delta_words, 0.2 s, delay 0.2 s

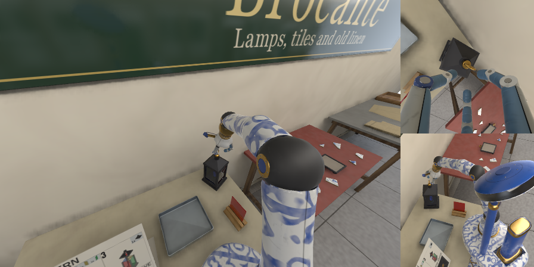R 111 507 558, -3 93 35, 67 -24 70, 44, tips 0 -30 147, 26 15 147, -26 15 147. Base. Camera 826, 0 58 81, 100 0 0

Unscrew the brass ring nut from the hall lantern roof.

R left 6 down 9 away 21 tipnear 11 tipright 1 close 1i499500500m501500500
